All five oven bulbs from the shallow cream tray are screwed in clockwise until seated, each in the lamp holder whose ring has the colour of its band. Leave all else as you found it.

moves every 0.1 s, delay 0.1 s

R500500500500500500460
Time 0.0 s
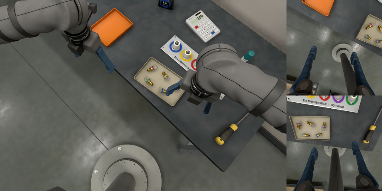C573 R538648290500600500589500454124e595570230 L457647326500600500589500454124e377595305

R500500501501493498460
R501500502503481496460
R501501503504467492500
R501502505505455488460
R500504508504448485460
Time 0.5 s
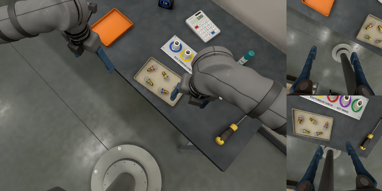C573 R539648291507600505599494485070e595572231 L457647326500600500589500454124e377595305

R501505510502444482460
R501505512500444480473e490514512
R501506513499445479500
R500507514496446478500
R500508515494446476500
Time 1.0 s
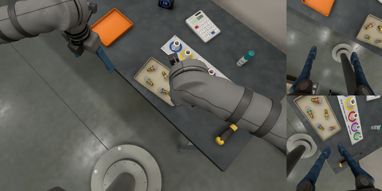C573 R539650295524595518577470556027e592577235 L457647326500600500589500454124e377595305

R500509517492447474500
R500511518491448472500
R500513520489450471500e481519515
R500515521487451470500
R500519524485452468500
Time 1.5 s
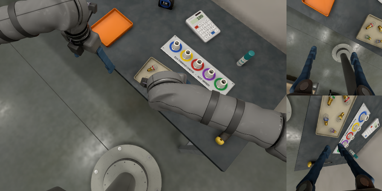C573 R539655304542584533492468594027e583585242 L457647326500600500589500454124e377595305

R499524525483454467500
R498528523485462471500
R499530518489475480500
R500524511495486489500
R500515505
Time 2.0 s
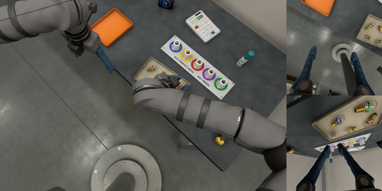C573 R539667313554574541440500580027e573594247 L457647326500600500589500454124e377595305

hold
hold
hold
R500501500
R499506500
R499512500500499500500
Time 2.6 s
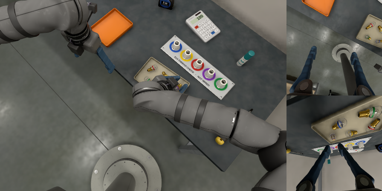C573 R538668313554573542438500578027e573595247 L457647326500600500589500454124e377595305

R499518500
R500520500
R500519500
R500516499
R500512500
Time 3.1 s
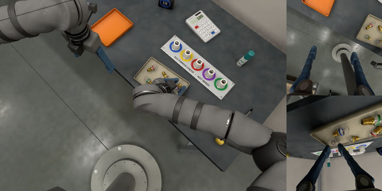C573 R538676313553573543437500578027e572600247 L457647326500600500589500454124e377595305

R500509500
hold
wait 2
R500500500500500500486
hold
hold
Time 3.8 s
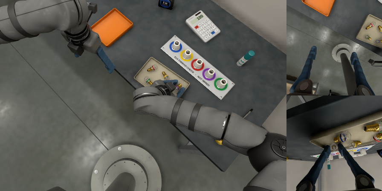C573 R538679313553573543437500578027e571602247 L457647326500600500589500454124e377595305

hold
hold
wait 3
R500485500
R501468500501501502500
R504450502505507511500
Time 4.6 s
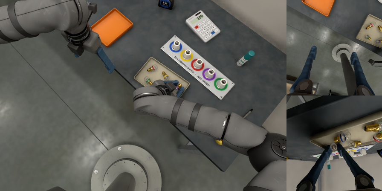C573 R538676313553573543437500578020e573599247 L457647326500600500589500454124e377595305

R507444503510515523500
R513451506515524536500
R518463508518531545500
R524478511517536551500
R528487512515538554500
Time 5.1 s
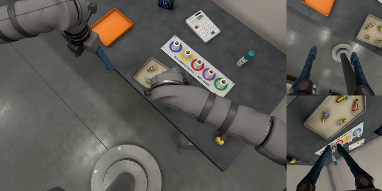C573 R543656315531584545472463589020e591593234 L457647326500600500589500454124e377595305

R532495514510539554500
R536499515506539554500
R540505517502537552500
R543510517499535550500
R547518518496531545500
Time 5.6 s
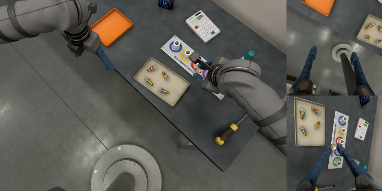C573 R557655321488587548555466576020e603602214 L457647326500600500589500454124e377595305

R546525518495527539500
R538530514496518526500
R524530509498509513500
R512522504
R504512502500501500500
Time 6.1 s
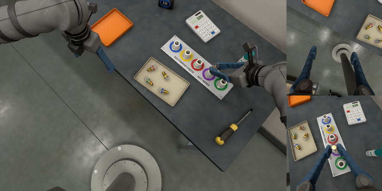C573 R573665327465579550583501556020e602610212 L457647326500600500589500454124e377595305

hold
hold
hold
hold
R499502499
R499505499
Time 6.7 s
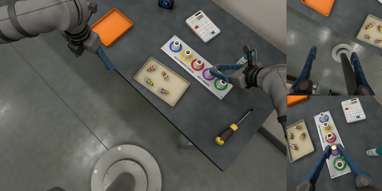C573 R574667328466579550583501555020e602611212 L457647326500600500589500454124e377595305

R499507499
R500507500
R500507500
R500507500
R500506500
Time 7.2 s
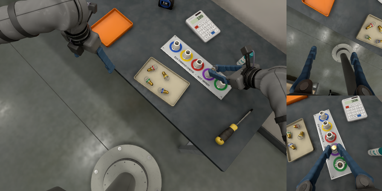C573 R573670328466579550583501555020e601612212 L457647326500600500589500454124e377595305

R500505500
R500505500
R500505500
hold
hold
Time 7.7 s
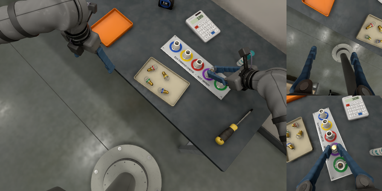C573 R573672327466579550583501555019e601613212 L457647326500600500589500454124e377595305

R500500500
hold
hold
hold
R500500500500500500514
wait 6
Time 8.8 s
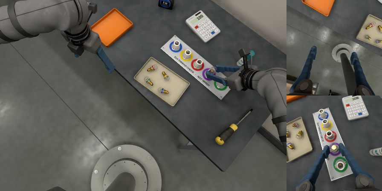C573 R573672327466579550583501555034e601613212 L457647326500600500589500454124e377595305

R501500501500493495500
R502500501501483487500
R503498502501470477500
R503497502502459471500
R502496502501452468500
R501496502501448468500
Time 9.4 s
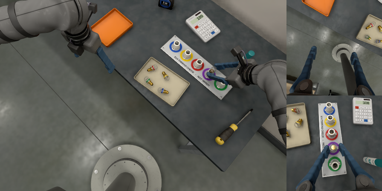C573 R574672328471587540554480582034e597609220 L457647326500600500589500454124e377595305

R500495502500446470500
R499496501499444473500
R499496501498443476500
R498497500497442478500
R498498500496441481500e478488526
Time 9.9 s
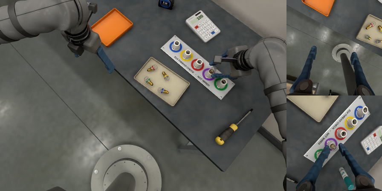C573 R574670329485596521467475591034e589604233 L457647326500600500589500454124e377595305

R498498500496440483500e478489524
R499498499495440486500e478491522
R499498499495439488500e479494519
R499499498495439490500e481496516
R499499499496439492500
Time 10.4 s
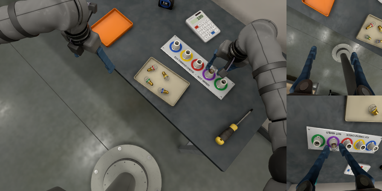C573 R573669328495600506404494528034e579601242 L457647326500600500589500454124e377595305

R500499499497447495500
R500499500497458497484
R500500500498474498500
R499500500499487499500
hold
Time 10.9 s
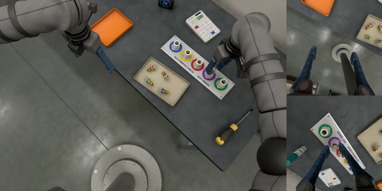C573 R573669328500600500407500463034e575601245 L457647326500600500589500454124e377595305

hold
hold
hold
hold
R501501500500525500500
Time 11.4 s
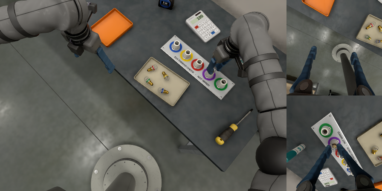C573 R573669328500600500408500462021e575601245 L457647326500600500589500454124e377595305

R501501500500549500500
R501501500500568500500e503495500
R501501500500573500500e503494500
R501501500500574500500e503494500
R501501500500573500500e502495500
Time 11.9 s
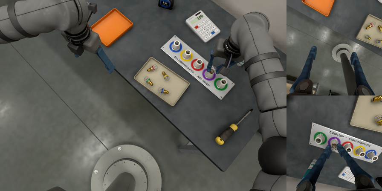C573 R573669328500600500413500548021e576599245 L457647326500600500589500454124e377595305

R500501500500573500500e502495500
R500501500500573500500e502495500
R500501500500574500500e502495500
R500501500500574500500e501495500
R500501501500574500500e501494501
